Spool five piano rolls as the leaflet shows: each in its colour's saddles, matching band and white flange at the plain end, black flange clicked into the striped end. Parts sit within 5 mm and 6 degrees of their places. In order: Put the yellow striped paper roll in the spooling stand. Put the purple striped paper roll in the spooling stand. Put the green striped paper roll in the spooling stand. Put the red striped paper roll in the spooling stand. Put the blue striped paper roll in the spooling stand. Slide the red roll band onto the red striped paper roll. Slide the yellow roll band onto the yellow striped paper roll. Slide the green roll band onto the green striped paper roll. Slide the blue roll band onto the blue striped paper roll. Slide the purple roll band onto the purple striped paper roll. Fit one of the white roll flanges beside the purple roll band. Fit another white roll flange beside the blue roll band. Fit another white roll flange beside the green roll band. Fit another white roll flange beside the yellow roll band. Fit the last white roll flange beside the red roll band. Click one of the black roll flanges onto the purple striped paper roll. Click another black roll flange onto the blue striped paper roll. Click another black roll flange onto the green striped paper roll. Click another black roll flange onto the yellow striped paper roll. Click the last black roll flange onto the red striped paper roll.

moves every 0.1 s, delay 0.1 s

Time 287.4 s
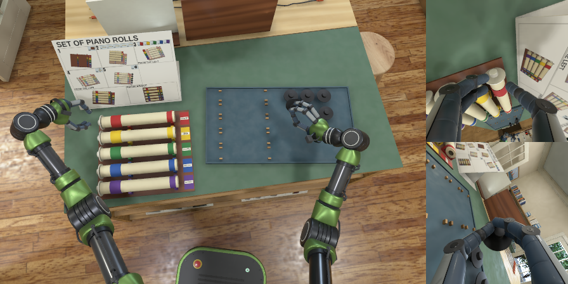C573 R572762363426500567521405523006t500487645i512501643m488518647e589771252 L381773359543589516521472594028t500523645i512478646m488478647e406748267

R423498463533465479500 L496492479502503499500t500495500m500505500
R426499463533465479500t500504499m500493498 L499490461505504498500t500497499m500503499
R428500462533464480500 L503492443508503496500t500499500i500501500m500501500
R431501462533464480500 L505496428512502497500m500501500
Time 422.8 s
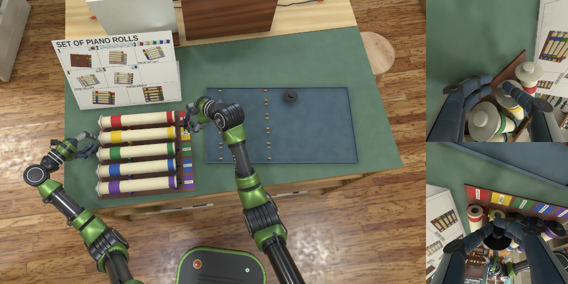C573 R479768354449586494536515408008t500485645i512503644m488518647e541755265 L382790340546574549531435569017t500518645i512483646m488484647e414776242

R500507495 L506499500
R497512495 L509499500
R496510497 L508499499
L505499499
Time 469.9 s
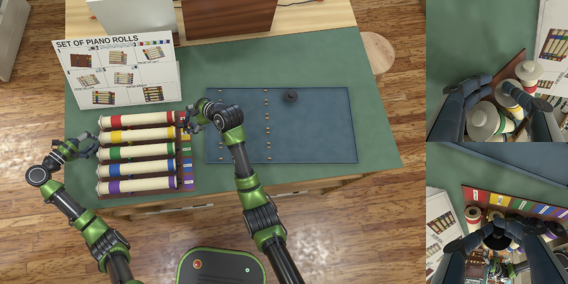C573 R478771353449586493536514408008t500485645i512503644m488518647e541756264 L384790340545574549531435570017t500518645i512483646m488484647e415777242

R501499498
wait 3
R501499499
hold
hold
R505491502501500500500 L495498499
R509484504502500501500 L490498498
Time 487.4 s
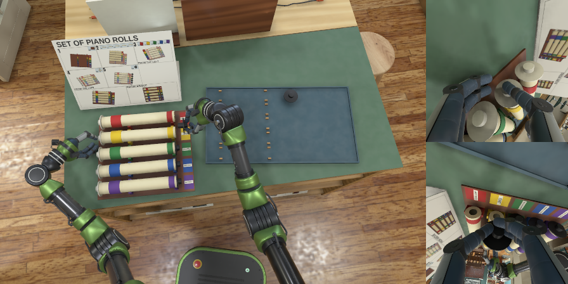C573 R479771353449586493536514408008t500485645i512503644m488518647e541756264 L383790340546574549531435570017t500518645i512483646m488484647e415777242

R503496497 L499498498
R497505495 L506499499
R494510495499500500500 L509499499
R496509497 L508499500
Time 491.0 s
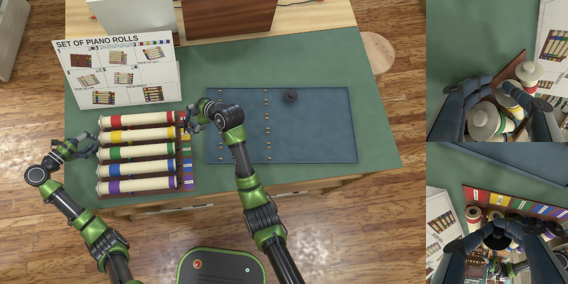C573 R479771353449586492537514408008t500485645i512503644m488518647e541756264 L384790340545575549532435570017t500518645i512483646m488484647e415777242

hold
hold
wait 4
R505491502501500501500 L495498498
R508484504502500501500 L490498498
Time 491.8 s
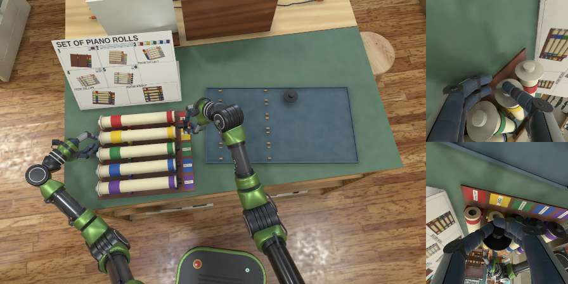C573 R478772353449586492537514408008t500485645i512503644m488518647e541756264 L384790340545575549532436570017t500518645i512483646m488484647e415777242

R507487502 L492498498
R502496497500500500500 L499499499
R497506495499500499500 L506499499
R495510495 L509499499
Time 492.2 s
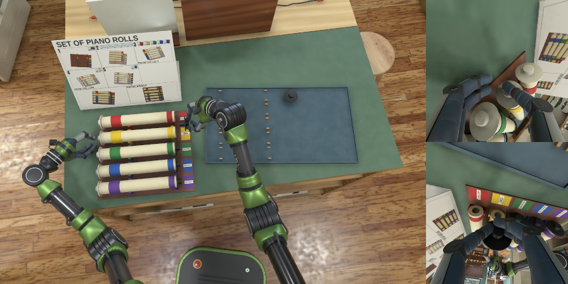C573 R480769354449586494537515408008t500485645i512503644m488518647e542755265 L382790340545575549532436570017t500518645i512483646m488484647e414776242

R496509497 L508499499
hold
hold
hold
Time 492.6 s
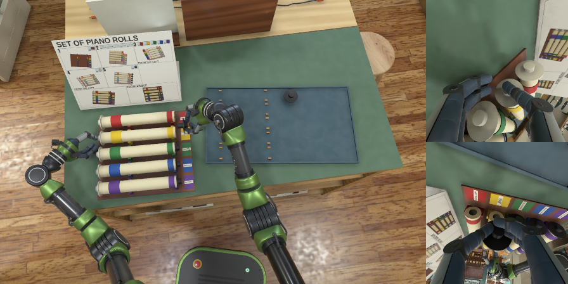C573 R478772353449586493537514408008t500485645i512503644m488518647e541756264 L384790340545575549532436570017t500518645i512483646m488484647e415777242

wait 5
R505491501501500501500 L495498499
R508484503 L490498498
R507487501 L492498498
R503496497499500500500 L499499499
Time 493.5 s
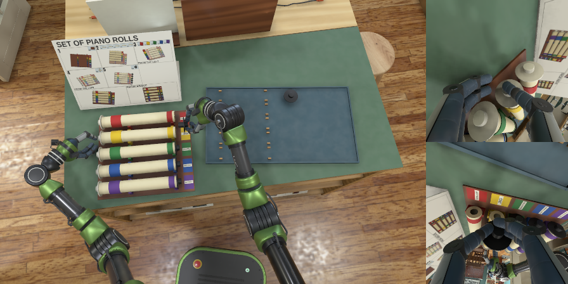C573 R479770354449586494537515408008t500485645i512503644m488518647e541755264 L383790340545575549532436570017t500518645i512483646m488484647e414777242

R497506495 L506499499500500499500
R495510495 L509499500
R495509497 L508499499
hold
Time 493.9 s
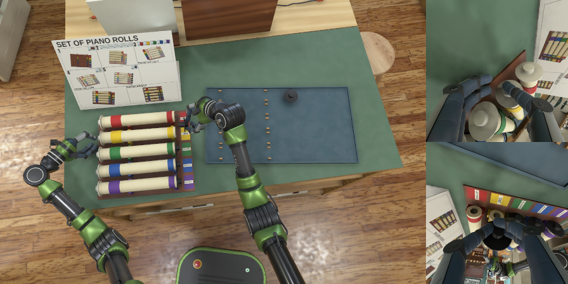C573 R479770353449586493537514408008t500485645i512503644m488518647e541756264 L383790340546575549531435570017t500518645i512483646m488484647e414777242

hold
hold
hold
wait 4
R505491502501501500500 L495499499
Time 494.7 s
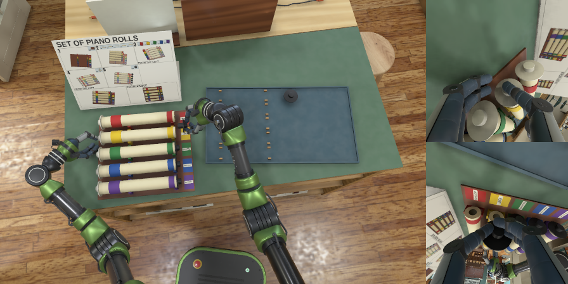C573 R478772353449586493537514408008t500485645i512503644m488518647e541756264 L384790340546574549531435570017t500518645i512483646m488484647e415777242

R508485505502501501500 L490499499
R507487502501501500500 L492498499
R503496497 L499498499
R498505494499500499500 L506499499
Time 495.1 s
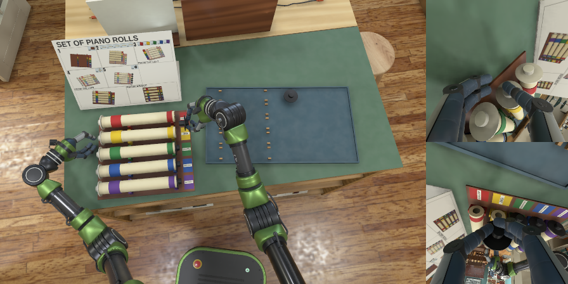C573 R480768354449586494536515408008t500485645i512503644m488518647e541755265 L382790340546574549531435570017t500518645i512483646m488484647e414776242

R495510494 L509499499
R496509496 L508499499
hold
hold
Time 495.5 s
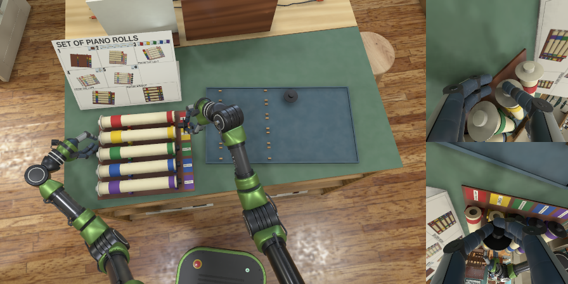C573 R478771353449586493536514408008t500485645i512503644m488518647e541756264 L384790340546574549531435570017t500518645i512483646m488484647e415777242

hold
hold
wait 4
R505491502501499501500 L495498499
R508484504 L490498498
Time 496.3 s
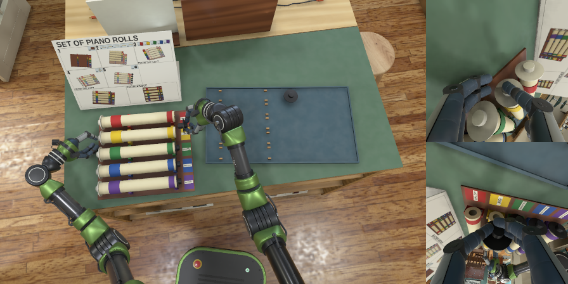C573 R478772353449586493536514408008t500485645i512503644m488518647e541756264 L384790340546574549531435570017t500518645i512483646m488484647e415777242

R507487502 L493498498501500501500
R503496498499500500500 L500499499
R498506495 L506499499
R495510495 L509499500
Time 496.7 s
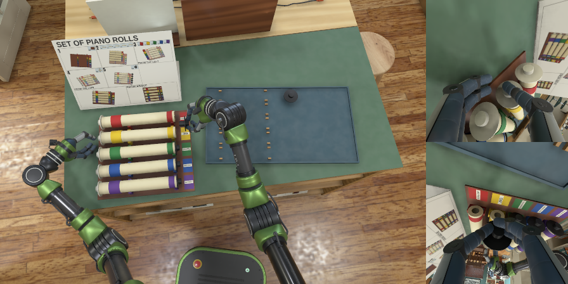C573 R480769353449586493536514408008t500485645i512503644m488518647e541755265 L383790340545574549532435569017t500518645i512483646m488484647e414777242

R495509497
L505499499
hold
hold
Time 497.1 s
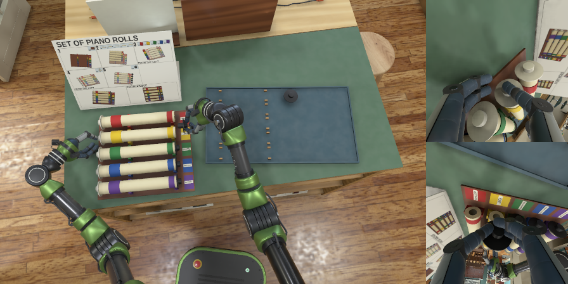C573 R478772353449586493536514408008t500485645i512503644m488518647e541756264 L384790340545574549532435569017t500518645i512483646m488484647e415777242

hold
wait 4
R505491501501500501500 L495498499
R509484503502500501500 L490498498
R508487502501500501500 L492498499
